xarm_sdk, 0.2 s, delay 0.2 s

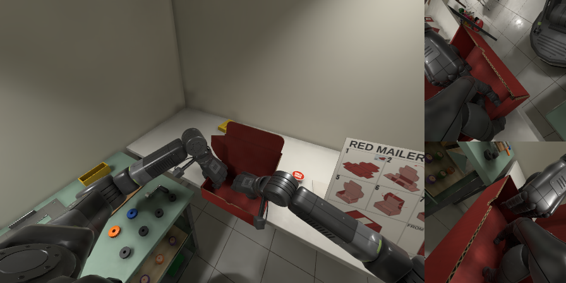R 451 57 838, 35 -5 -93, 16 99 0, 28, tips 14 17 124, 15 78 126, 6 43 74, -10 40 66, -22 39 59. L 445 187 857, 28 25 -92, 15 94 30, 5, tips 18 -32 123, 23 -60 124, 7 -44 66, -10 -42 58, -22 -41 53. Base. Head 22 38. Camera 88 32 1392, 71 30 -64, 38 -93 -2
right.set_servo_cartesian([450.6, 56.9, 837.7, 179.8, 20.9, 170.8])
right.set_gripper_position(250)
right.move_thumb(14.5, 17.3, 124.5)
right.move_index(14.9, 77.7, 125.5)
right.move_middle(5.9, 43.4, 74.0)
right.move_ring(-9.9, 40.2, 65.7)
right.move_little(-21.7, 39.2, 59.2)
left.set_servo_cartesian([445.0, 187.0, 856.6, 161.9, 13.4, 166.7])
left.set_gripper_position(48)
left.move_thumb(17.6, -31.8, 122.5)
left.move_index(23.0, -60.5, 123.5)
left.move_middle(6.8, -44.1, 65.8)
left.move_ring(-10.1, -41.8, 58.3)
left.move_little(-21.6, -41.0, 53.1)
base.move(0.0, 0.0, 0.0)
head.move(22.1, 37.9)

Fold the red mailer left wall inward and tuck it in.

right.set_servo_cartesian([450.5, 55.5, 826.0, 179.7, 20.2, 170.7])
right.set_gripper_position(253)
right.move_thumb(21.4, 17.5, 124.4)
right.move_index(15.7, 79.2, 126.1)
right.move_middle(5.8, 43.8, 73.7)
right.move_ring(-10.0, 41.0, 65.0)
right.move_little(-21.0, 38.9, 58.4)
left.set_servo_cartesian([444.5, 189.8, 848.2, 161.4, 12.4, 166.6])
left.set_gripper_position(4)
left.move_thumb(20.4, -64.4, 108.5)
left.move_index(20.8, -33.7, 111.6)
left.move_middle(6.8, -44.1, 64.8)
left.move_ring(-10.1, -42.5, 57.6)
left.move_little(-20.8, -41.0, 52.4)
